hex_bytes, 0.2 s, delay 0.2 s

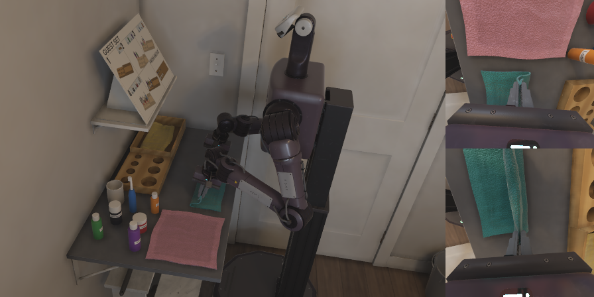R 28 1091 1458, -23 97 -1, -96 -23 17, 4. L -5 1092 1239, -21 97 9, -96 -23 16, 4. Base. Camera 1160, 4 57 82, 100 -7 0

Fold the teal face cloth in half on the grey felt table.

7F776D85B82B80A803FC980A76D859840805800FBD800800800
